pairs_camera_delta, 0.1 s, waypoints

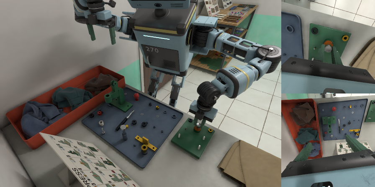R -174 -251 719, 5 77 64, 87 28 -40, 110. L 292 154 780, 4 77 64, 76 39 -52, 22. Base. Camera 701, -5 -77 -64

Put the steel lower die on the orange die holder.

R: position x=+0 y=+0 z=+0 rotation rx=-0.1 ry=+0.0 rz=+0.0 | L: position x=+0 y=+4 z=+3 grip=-22
